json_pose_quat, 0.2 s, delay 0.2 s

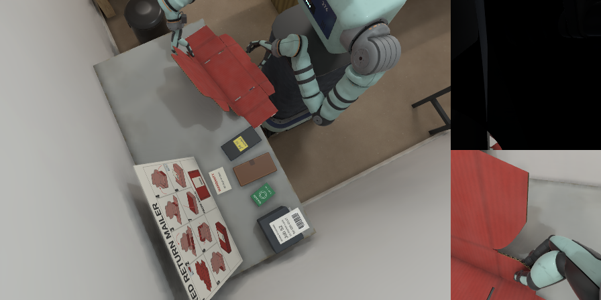R 542 -143 831, -46 59 -66, 88 18 -45, 0, tips 13 32 104, 17 41 105, 6 42 105. L 295 -51 773, 64 4 -77, -3 100 3, 72, tips 13 3 104, 18 -82 105, 4 -82 105. Base. Camera 660 413 1772, -8 -16 -98, -90 44 0
{"right": {"position": [0.542, -0.143, 0.831], "rotation": [0.406, -0.636, -0.654, -0.055], "gripper": 0.000, "thumb": [0.013, 0.032, 0.104], "index": [0.017, 0.041, 0.105], "middle": [0.006, 0.042, 0.105]}, "left": {"position": [0.295, -0.051, 0.773], "rotation": [0.340, -0.010, 0.940, 0.019], "gripper": 0.072, "thumb": [0.013, 0.003, 0.104], "index": [0.018, -0.082, 0.105], "middle": [0.004, -0.082, 0.105]}, "base": [0.000, 0.000, 0.000]}

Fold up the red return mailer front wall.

{"right": {"thumb": [0.017, 0.061, 0.088], "index": [0.015, 0.020, 0.093], "middle": [0.004, 0.031, 0.099]}}
